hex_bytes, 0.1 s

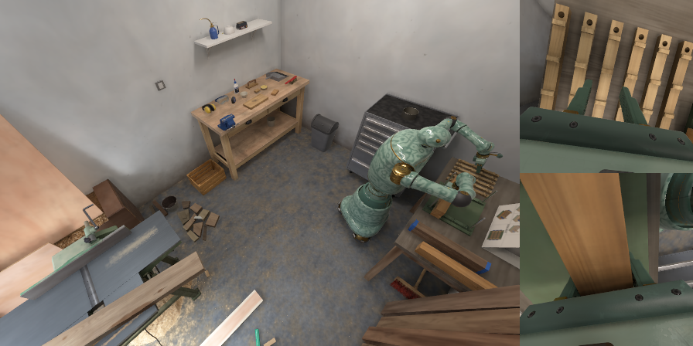R 1250 1365 859, 0 100 0, -69 0 73, 59. L 1599 1339 1082, 26 93 -27, -72 0 -69, 46. Base. Camera 2236, -6 75 66, 100 8 0

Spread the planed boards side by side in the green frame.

8068047AD80080080076F800800800800800800952800800800
